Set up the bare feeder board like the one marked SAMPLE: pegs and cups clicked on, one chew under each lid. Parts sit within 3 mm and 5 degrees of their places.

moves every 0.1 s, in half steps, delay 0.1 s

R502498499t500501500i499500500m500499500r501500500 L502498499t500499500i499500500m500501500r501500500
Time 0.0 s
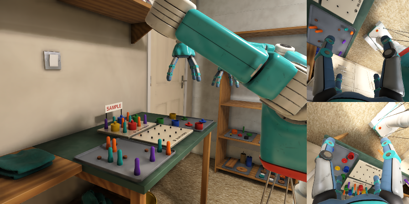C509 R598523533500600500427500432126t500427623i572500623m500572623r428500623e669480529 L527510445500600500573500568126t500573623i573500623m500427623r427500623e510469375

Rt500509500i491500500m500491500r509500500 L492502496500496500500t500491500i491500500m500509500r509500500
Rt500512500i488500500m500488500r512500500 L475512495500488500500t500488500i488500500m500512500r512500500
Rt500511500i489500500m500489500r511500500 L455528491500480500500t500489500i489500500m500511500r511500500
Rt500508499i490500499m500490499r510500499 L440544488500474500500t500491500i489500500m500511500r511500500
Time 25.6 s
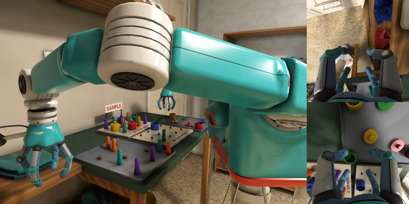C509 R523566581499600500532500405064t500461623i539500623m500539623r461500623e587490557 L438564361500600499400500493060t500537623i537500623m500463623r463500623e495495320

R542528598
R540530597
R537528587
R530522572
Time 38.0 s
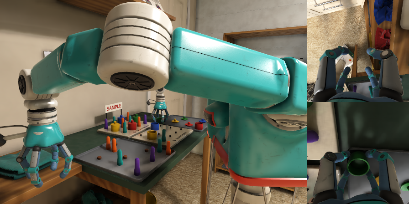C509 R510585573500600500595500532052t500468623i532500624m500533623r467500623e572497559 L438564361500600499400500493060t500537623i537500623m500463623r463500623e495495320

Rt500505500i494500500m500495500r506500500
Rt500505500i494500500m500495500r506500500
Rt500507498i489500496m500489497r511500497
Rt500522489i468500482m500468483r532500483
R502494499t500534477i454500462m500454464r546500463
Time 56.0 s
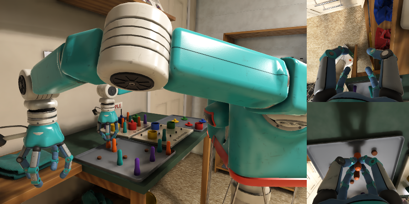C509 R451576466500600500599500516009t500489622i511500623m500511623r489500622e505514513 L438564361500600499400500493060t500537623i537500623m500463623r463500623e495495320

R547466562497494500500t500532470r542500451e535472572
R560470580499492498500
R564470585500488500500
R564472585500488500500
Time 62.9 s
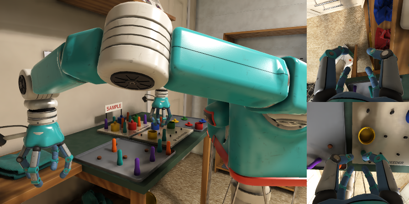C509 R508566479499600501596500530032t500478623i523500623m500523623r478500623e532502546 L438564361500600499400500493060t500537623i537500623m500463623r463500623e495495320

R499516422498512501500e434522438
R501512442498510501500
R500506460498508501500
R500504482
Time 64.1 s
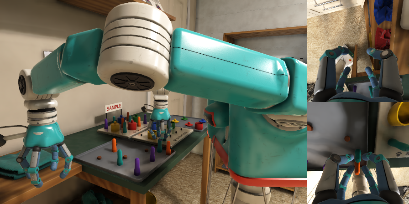C509 R508575459500600500598500520032t500478623i523500623m500523623r478500623e515511531 L438564361500600499400500493060t500537623i537500623m500463623r463500623e495495320

R502530499t500505500i495500500m500495500r506500500
R502518499i495500500m500495500
R503508500t500505500i495500500m500495500r506500500
Rt500505500i495500500m500495500r506500500
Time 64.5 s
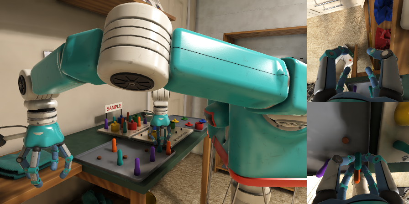C509 R508580459500600500598500520022t500483623i518500623m500518623r483500624e515514530 L438564361500600499400500493060t500537623i537500623m500463623r463500623e495495320

Rt500505500i495500500m500495500r506500500
Rt500505500i495500500m500494500r506500499
Rt500505500i494500500m500494500r507500499
Rt500507497i489500495m500489495r511500494
Rt500521485i469500477m500470477r531500476
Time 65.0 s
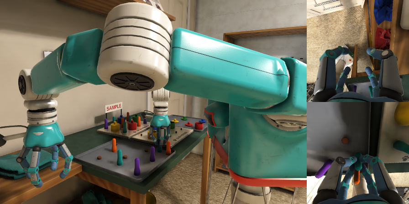C509 R508580459500600500598500520013t500487624i514500624m500514624r488500624e515514530 L438564361500600499400500493060t500537623i537500623m500463623r463500623e495495320

R500494500t500531472i458500455m500458455r542500454
R501476502t500533467i456500447m500457447r543500447
R500458506t500532469m500457448r542500449
R496448527t500531470i457500448r542500450
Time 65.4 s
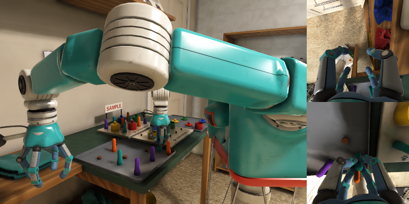C509 R507577460500600500598500520008t500491621i512500623m500512623r491500622e515511531 L437564361500600499400500493060t500537623i537500623m500463623r463500623e495495320

R489442552t500530471r541500451
R484448577
R481460589
R478470595e577472560
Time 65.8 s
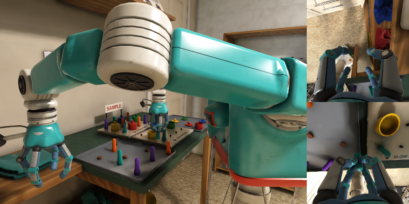C509 R505566472500600500598500520008t500491621i512500623m500512623r491500622e528504543 L438564361500600499400500493060t500537623i537500623m500463623r463500623e495495320

R477476596e574472547
R477482596
R478488598
R478494598
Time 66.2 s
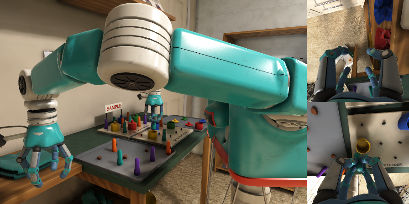C509 R500562493500600499598500520008t500491621i512500623m500512623r491500622e543500552 L438565361500600499400500493060t500537623i537500623m500463623r463500623e495495320

R478500598t500530473m500457447r541500452
R480506585
R484512568
R491518545
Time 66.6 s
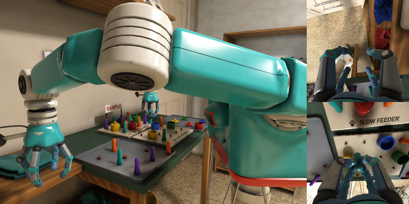C509 R495563510500600499598500520008t500491621i512500623m500512623r491500622e551499555 L438564361500600499400500493060t500537623i537500623m500463623r463500623e495495320

R495518525
R498514510
R500506503
hold
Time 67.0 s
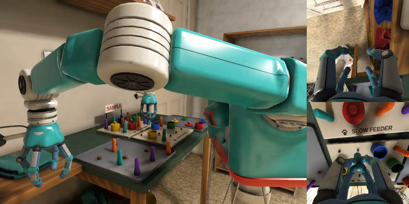C509 R494567517500600500598500520008t500491621i512500623m500512623r491500622e553500556 L438564361500600499400500493060t500537623i537500623m500463623r463500623e495495320

hold
hold
Ri457501447r541501453
hold
hold
R503496497
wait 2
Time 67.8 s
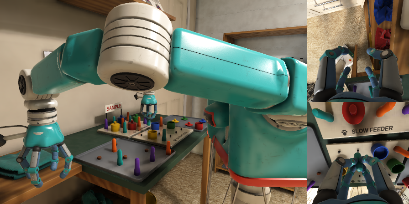C509 R494567517500600500598500520008t500491621i512500623m500512623r491500622e553500556 L438564361500600499400500493060t500537623i537500623m500463623r463500623e495495320

R501498502
R500504500t500530474i457501447m501457446r541501454
R502514499504502499500
R500520497509500498500
R500524497509500498500
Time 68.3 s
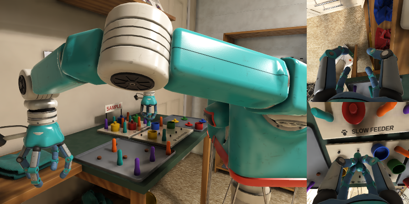C509 R494569517501600501598499519008t500491621i512500623m500512623r491500622e552501556 L438564361500600499400500493060t500537623i537500623m500463623r463500623e495495320

R500520500506500498500
R503516500i457501446m501457446r541501454
R503512500
R502514499t501530474i457501446m501457445r541501454
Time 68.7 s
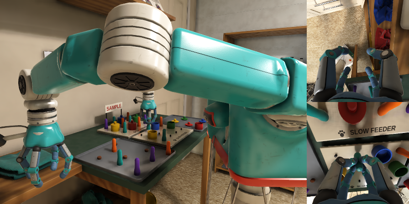C509 R494574516502600505598497519008t500491621i512500623m500512623r491500622e549504555 L438564361500600499400500493060t500537623i537500623m500463623r463500623e495495320

R500516500t501530474i457501446m501457445r541501454
R501518502t501530474i457501446m501457446r541501454
R503520500i457501447m501457446r541501455
R503524500i457501447m501457447r541501455
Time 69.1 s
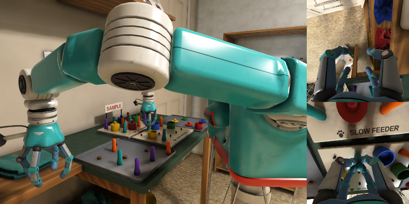C509 R494576516502600505598497519008t500490621i512500623m500512622r491500622e549504555 L438564361500600500400500493060t500537623i537500623m500463623r463500623e495495320

R501524502t500531471i457500450m500457450r542500450
hold
hold
R503504500e499492498
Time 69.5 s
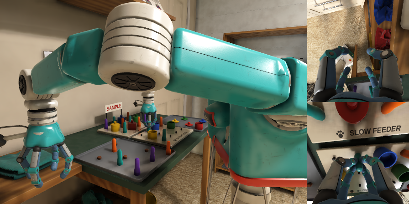C509 R493578516502600506598497519008t500491621i512500622m500512622r491500622e548505555 L438564361500600500400500493060t500537623i537500623m500463623r463500623e495495320

R501492502e497490497
R501492502
R501492502501500502500
hold
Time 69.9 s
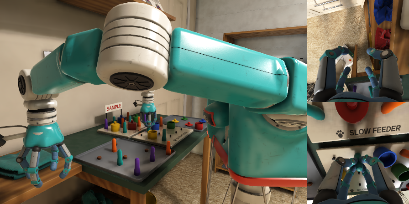C509 R494577516503600505598496519008t500490621i512500623m500512623r491500622e548504555 L437564361500600499400500493060t500537623i537500623m500463623r463500623e495495320

hold
Rt500525479i462500465m500463465r536500465
R500494500t500510494i484500491m500484491r515500491
Rt500499500i501500500m500500501r499500500
Rt500498500i502500500m500501500r498500500
Rt500497500i502500500m500502500r498500500
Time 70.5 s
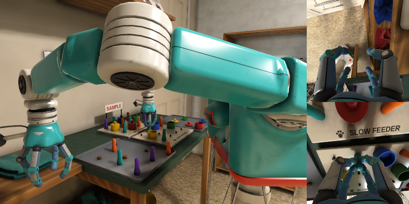C509 R494577516502600506598496519011t500489622i514500623m500513623r489500622e548504555 L438564361500600499400500493060t500537623i537500623m500463623r463500623e495495320

R503492500t500497500i503500500m500503499r497500500
R503474500t500491501i508500500m500508499r490500500
R500454494i507500500m500508499r490500500
R495438473m500506500
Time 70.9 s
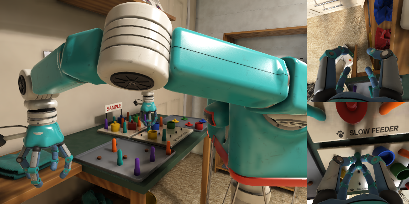C509 R493574517502600506598497519023t500483622i519500623m500518623r483500623e549502555 L438564361500600499400500493060t500537623i537500623m500463623r463500623e495495320

R490432448t500497501
R482444421497498500500
R474462401
R472478393498498501500
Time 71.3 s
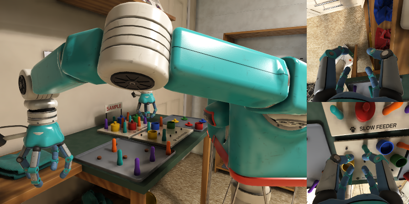C509 R490562504502600505598497520031t500478623i523500623m500523623r477500623e539501550 L438564361500600499400500493060t500537623i537500623m500463623r463500623e495495320

R474490389498496501500e417504442
R475500390
R473504391497498500500
R473508391497498503500
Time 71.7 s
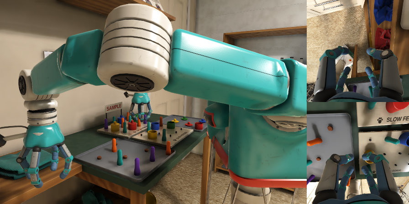C509 R484561480502600504597497522032t500478623i523500623m500523623r477500623e521503536 L438564361500600499400500493060t500537623i537500623m500463623r463500623e495495320

R473512391497498503500
R473516391
R473518391498498501500
R475520393497496503500
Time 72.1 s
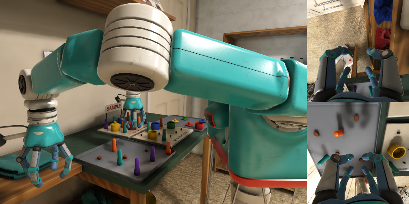C509 R477564457501600503597498523032t500478623i523500623m500523623r477500623e507506518 L438564361500600499400500493060t500537623i537500623m500463623r463500623e495495320

R475520396
R478518406498498501500
R481514422498498501500
R486510444497498503500
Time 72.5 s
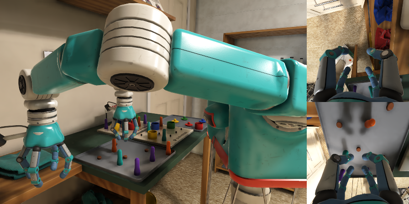C509 R472568438500600502597499525032t500478623i523500623m500523623r477500623e501509503 L438564361500600499400500493060t500537623i537500623m500463623r463500623e495495320

R492508462
R497506481
R500504494
hold
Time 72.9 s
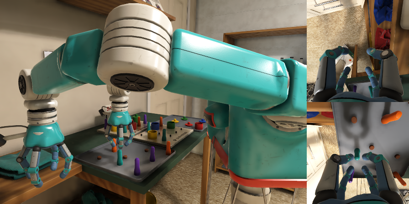C509 R470571429499600500597500526032t500478623i523500623m500523623r477500623e499511494 L438564361500600499400500493060t500537623i537500623m500463623r463500623e495495320

hold
hold
R500506500499498498500
R500518500
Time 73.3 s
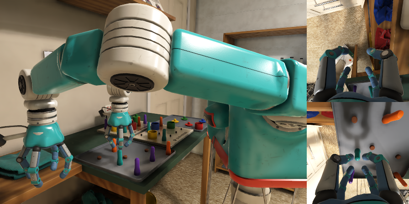C509 R470571429499600500596500526032t500478623i523500623m500523623r477500623e499512494 L438564361500600499400500493060t500537623i537500623m500463623r463500623e495495320

R502530499
R502534499t500505500i495500500m500496501r503500501
R500528500t500506500i494500500m500495501r504500501
R500518500t500506500m500495500r504500500
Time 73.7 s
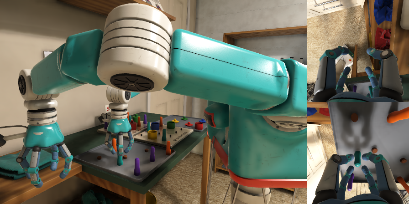C509 R469579429500600500596500527026t500481623i520500624m500521624r479500624e499516494 L438564361500600499400500493060t500537623i537500623m500463623r463500623e495495320

Rt500506500i494500500m500493500r506500500
R503500500t500506500i494500500m500493500r506500500
Rt500506500i494500500m500494500
Rt500506499i494500499m500493499r506500499
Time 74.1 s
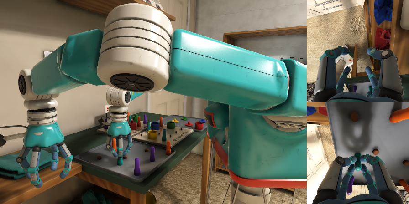C509 R469580429500600500596500527015t500487624i515500624m500515624r484500624e499517494 L438564361500600499400500493060t500537623i537500623m500463623r463500623e495495320

Rt500501499i494500499m500498498r506500499
R502498499t500502499i498500499m500496498r502500499
Rt500517490i477500486m500475485r522500487
R503492500t500530477i462500465m500460465r538500467
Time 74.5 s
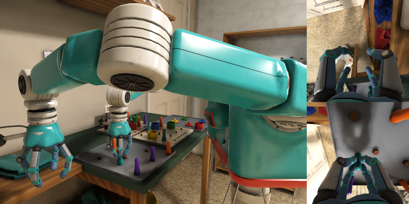C509 R469580429500600500596500527012t500489624i512500624m500513624r487500623e499517494 L438564361500600499400500493060t500537623i537500623m500463623r463500623e495495320

R504476505t500536465i456500446m500454446r544500448
R508462512i457500448r543500450
R521460540t500535467m500455447
R537466571t500534468r542500451
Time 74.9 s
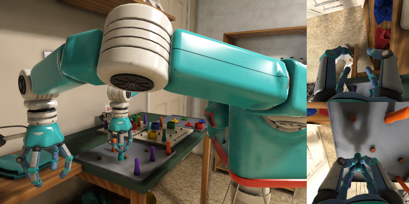C509 R471574432500600500596500527009t500491622i510500622m500513623r488500622e500513498 L437564361500600500400500493060t500537623i537500623m500463623r463500623e495495320

R548472593t500533469
R550472599
R550472599
R551474601e555476595
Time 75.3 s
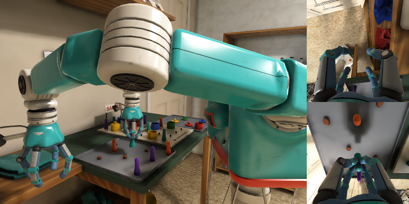C509 R481569453500600500596500527009t500491622i510500622m500513623r488500622e508509520 L438564361500600499400500493060t500537623i537500623m500463623r463500623e495495320

R551476601e562476594
R551478601e572474588
R551480601
R551480601
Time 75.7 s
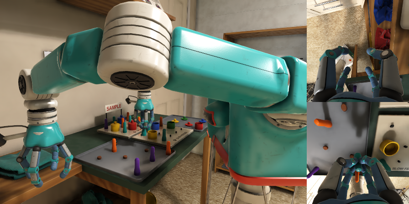C509 R492564474500600500596500527009t500491622i510500622m500513623r488500622e524504539 L438565361500600499400500493060t500537623i537500623m500463623r463500623e495495320

R551482601
R551484601
R550486602
R550490602
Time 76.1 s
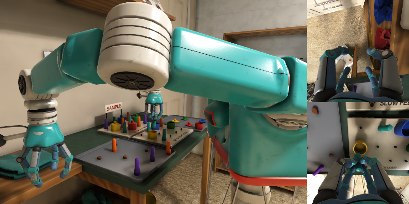C509 R503561496500600500596500527009t500491622i510500622m500513623r488500622e547499553 L438564361500600499400500493060t500537623i537500623m500463623r463500623e495495320

R550496602
R550502599
R545510587
R537516571
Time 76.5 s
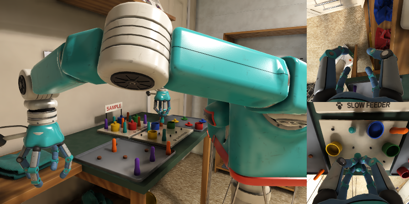C509 R514562517500600500596500527009t500491622i510500622m500513623r488500622e571493558 L438564361500600499400500493060t500537623i537500623m500463623r463500623e495495320

R524522547
R513524528
R506516510
R501508502
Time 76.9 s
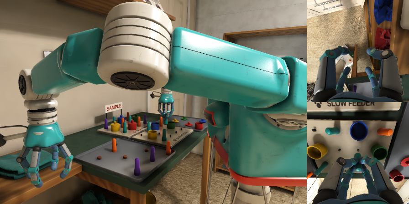C509 R517567523500600500596500527009t500491622i510500622m500513623r488500622e577491558 L438564361500600499400500493060t500537623i537500623m500463623r463500623e495495320

hold
hold
hold
R500508500503500500500
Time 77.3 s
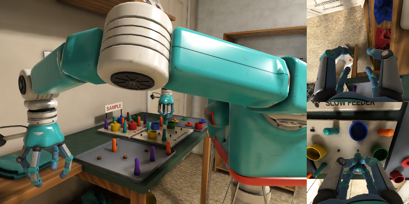C509 R517568523500600500596500527009t500491622i510500622m500513623r488500622e577492558 L438564361500600499400500493060t500537623i537500623m500463623r463500623e495495320

R497518500504500502500
R499522498505500503500
R502522499507500502500
R503518500
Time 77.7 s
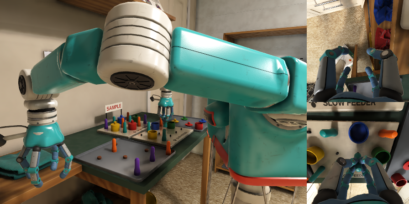C509 R516572523499600503596500527009t500491622i510500622m500513623r488500622e575493558 L438564361500600499400500493060t500537623i537500623m500463623r463500623e495495320

R501514502
R501514502
R502516499t500533470i458501448m500455446r542501452
R502516499
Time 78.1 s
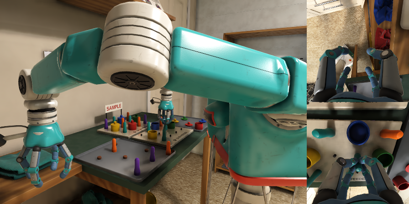C509 R517575524499600505596500527009t500491622i510500622m500513623r488500622e573495559 L438564361500600499400500493060t500537623i537500623m500463623r463500623e495495320

R500520500
R501524502
R501524502t500533468i458500449m500455447
R503518500
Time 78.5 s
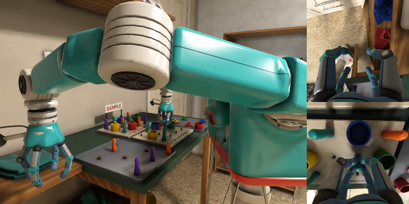C509 R516577524499600505596500527008t500491622i510500622m500513623r489500622e572496559 L438564361500600500400500493060t500537623i537500623m500463623r463500623e495495320

hold
R503518500
hold
R503516500
R503504500
R503492500
